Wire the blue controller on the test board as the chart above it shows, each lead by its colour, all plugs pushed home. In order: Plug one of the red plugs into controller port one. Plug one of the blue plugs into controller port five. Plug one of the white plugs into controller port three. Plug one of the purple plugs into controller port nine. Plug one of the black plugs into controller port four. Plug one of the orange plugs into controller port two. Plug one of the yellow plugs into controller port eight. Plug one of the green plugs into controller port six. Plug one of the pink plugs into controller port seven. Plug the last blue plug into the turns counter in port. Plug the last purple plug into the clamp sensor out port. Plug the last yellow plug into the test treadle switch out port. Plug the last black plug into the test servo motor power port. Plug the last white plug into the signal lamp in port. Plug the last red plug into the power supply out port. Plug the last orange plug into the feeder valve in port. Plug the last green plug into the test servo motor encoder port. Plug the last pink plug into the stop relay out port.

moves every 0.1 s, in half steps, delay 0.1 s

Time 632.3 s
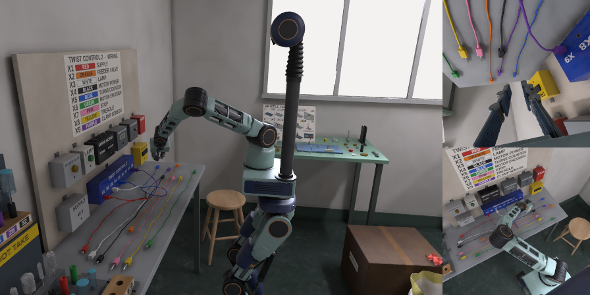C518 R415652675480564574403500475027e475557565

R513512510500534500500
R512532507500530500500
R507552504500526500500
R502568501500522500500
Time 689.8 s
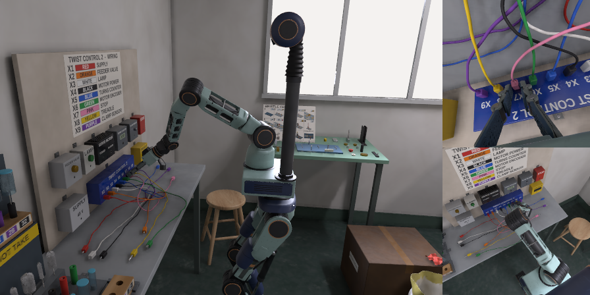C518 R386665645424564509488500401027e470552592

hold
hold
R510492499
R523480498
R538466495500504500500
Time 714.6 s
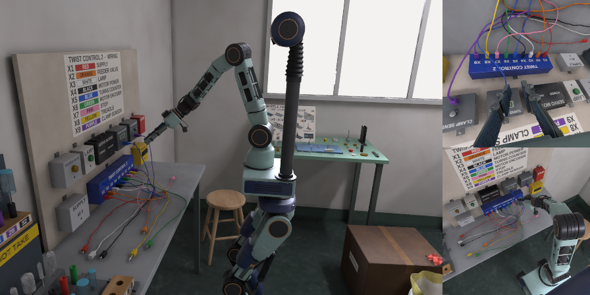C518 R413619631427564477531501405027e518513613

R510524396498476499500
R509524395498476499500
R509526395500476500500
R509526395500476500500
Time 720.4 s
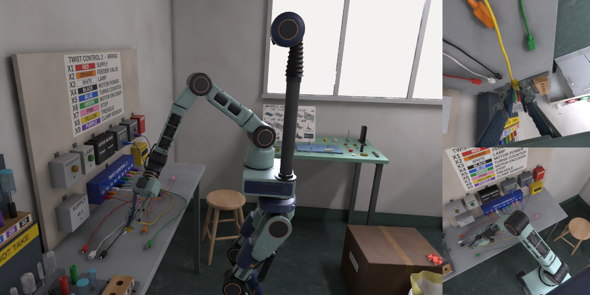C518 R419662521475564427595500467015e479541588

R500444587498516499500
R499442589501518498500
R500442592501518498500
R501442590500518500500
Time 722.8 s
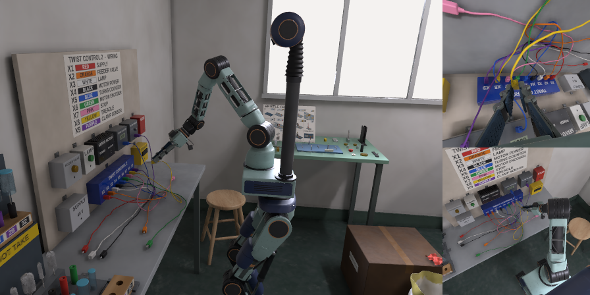C518 R418648655428564472535499406015e494531632

R501520604502520501500
R500520606500520500500
R501520604500520500500
R501520604502520501500
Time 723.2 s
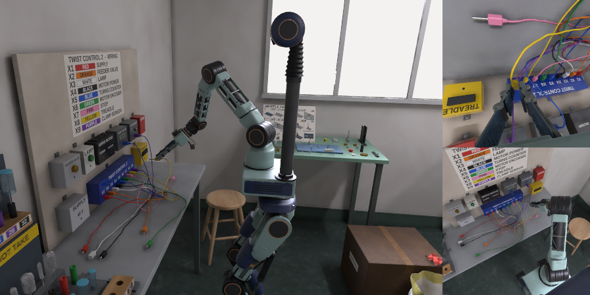C518 R418651675425564482524499403015e491536640

R500520606503520499500
R497520599500520500500
R492522589500520500500
R481528568502520501500
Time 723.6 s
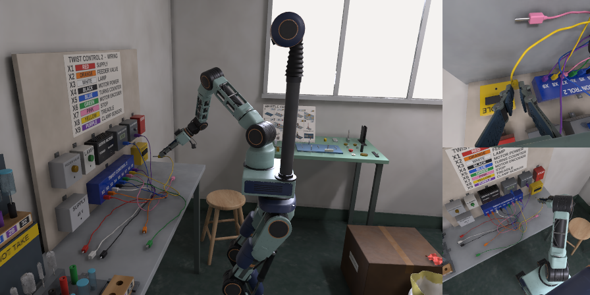C518 R418656698424564492509499400015e489545649

R468534544502520501500
R458536523502520501500
R454536509501518498500
R463530503501514498500
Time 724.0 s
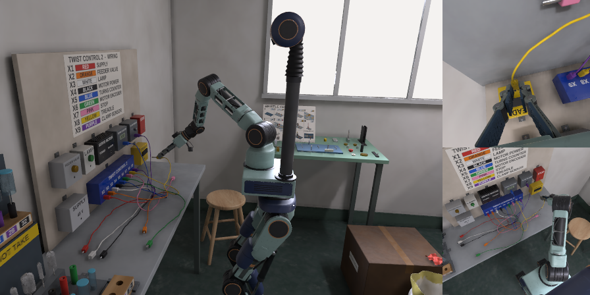C518 R412663710423564503495499400015e485553653

R475518499502508501500
R489508498e488508493
hold
hold
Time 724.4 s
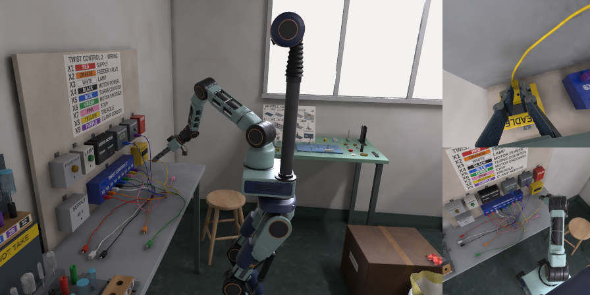C518 R406668710423564509488500401015e482556651

hold
R493494503
R486488508
R483488508
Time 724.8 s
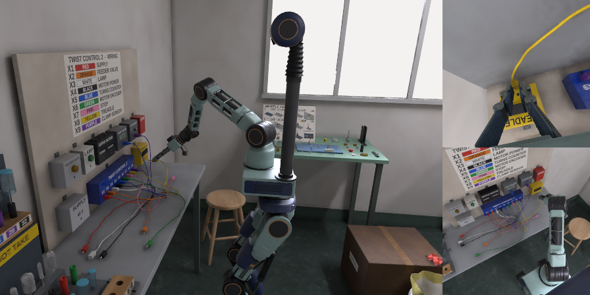C518 R406667711423564509488500401015e481556651

R481492507
R481496505
R479498504
R475500503
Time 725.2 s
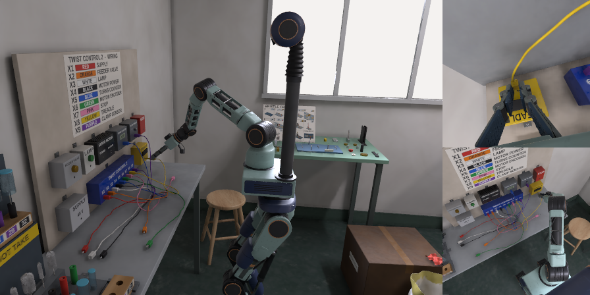C518 R402666712424564509488500401015e481557651

R470500503
R470500503
R465500504
R466500502
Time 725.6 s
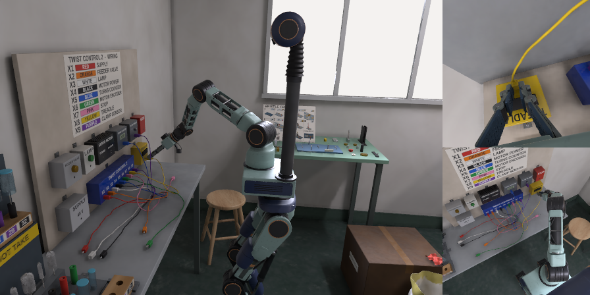C518 R397665713424564509488500401015e479559651

R465500504
R476500501
hold
hold
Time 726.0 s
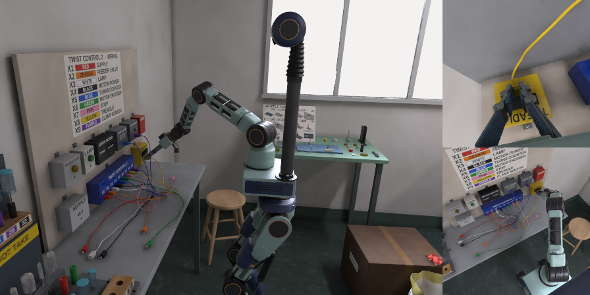C518 R394665713424565509488500401015e478561651

R491500499
R501500498
R501500498
hold
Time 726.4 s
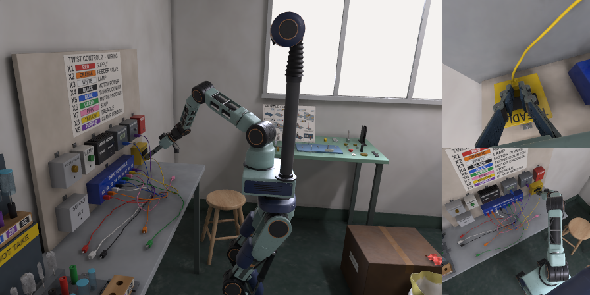C518 R394666713424564509488500401015e479560651

hold
R501500498498500499512
hold
hold
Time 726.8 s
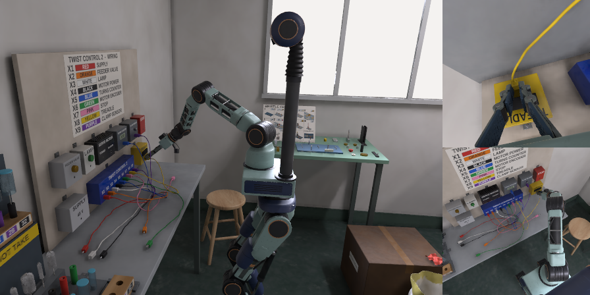C518 R394666713424564509488500401017e479560651

hold
hold
hold
R510492499
R523482498
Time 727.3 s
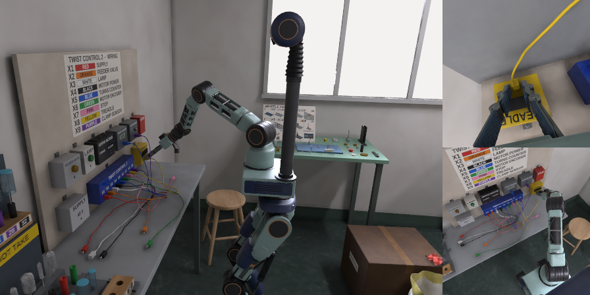C518 R394666713424564509488500401027e479560651

R544470497
R565468493500498500500
R583476490500496500500
R594488488500496500500
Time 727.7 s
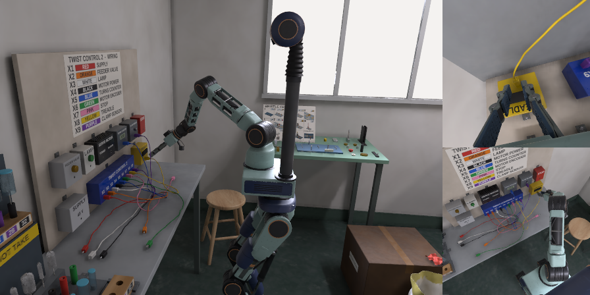C518 R403660712424564509488500401027e483552650

R600496487500496500500
R607500486498494499500e531474507
R607502486498494499500
R604500487498494499500
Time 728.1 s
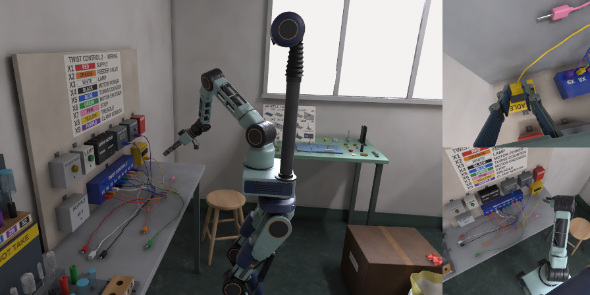C518 R425658709423564507491500400027e491544651

R595490483500492500500
R585480477500490500500
R552476457498488499500
R526474436498486499500
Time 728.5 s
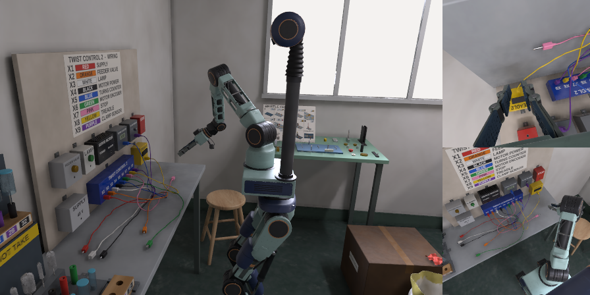C518 R446656705423564504496501400027e499539652

R499480415498484499500
R484488401498484499500
R476492394500484500500
R476490394500484500500
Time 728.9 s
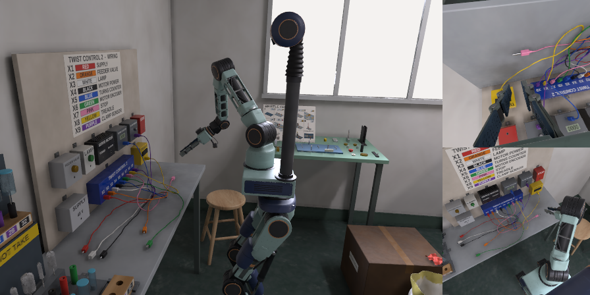C518 R447651685423564494508500400027e502530642

R479488398498484499500
R478490399498484499500e502476454
R477490396500484500500e503478453
R478490395500484500500e507480455
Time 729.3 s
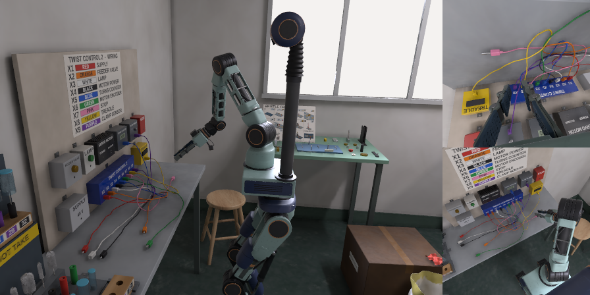C518 R443649665424564486518500402027e503525635

R478488395498484499500
R478490399498484499500
R479490398500484500500
R478488395499486502500
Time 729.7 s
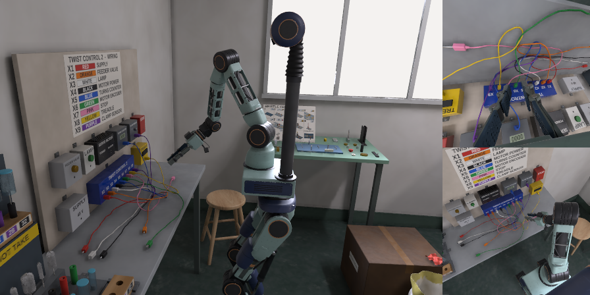C518 R438646642427564478529500404027e506521625

R478488395499486502500
R479490398500484500500
R478488395498484499500
R479488398498486499500
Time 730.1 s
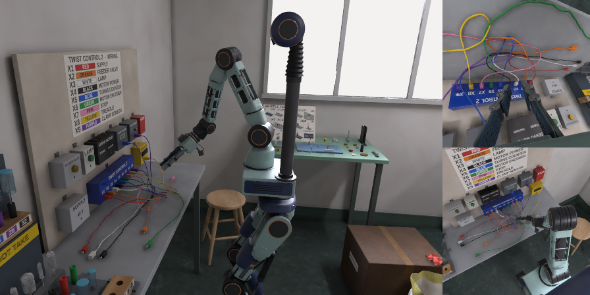C518 R433644618429564470540501408027e508518616

R478488395500484500500
R478488395499484502500
R479490398499484502500
R479490398500484500500
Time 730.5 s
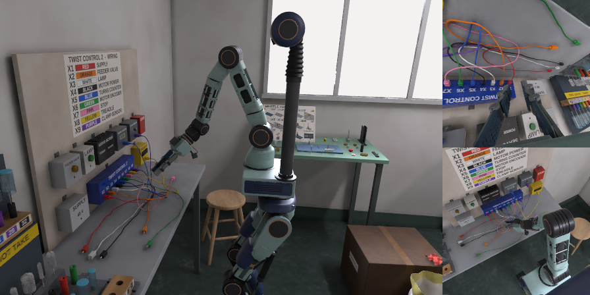C518 R429641595433564462550500413027e510516609

R479488398500486500500
R479488398500486500500
R478492395500484500500
R477494396497486501500
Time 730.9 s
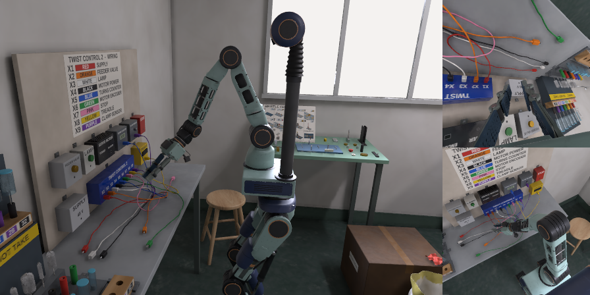C518 R423639569439564454561500420027e508517602

R479496398497486501500e481512467
R480496396500484500500e479512466
R480496396500484500500
R479496398499486502500
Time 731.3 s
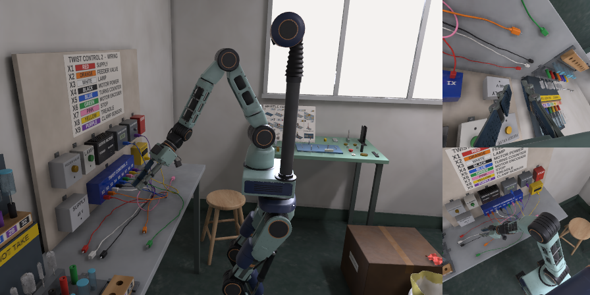C518 R418638546445564447569500428027e503520595

R478498395500486500500
R479498398500486500500
R479498398499486502500
R479502405499486502500
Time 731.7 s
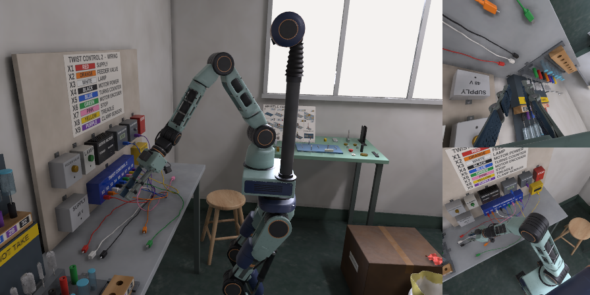C518 R414637525450564442576500435027e498523591

R478516421500484500500e456536480
R475534445500484500500e448544485
R473558472497486501500
R472574492497486501500
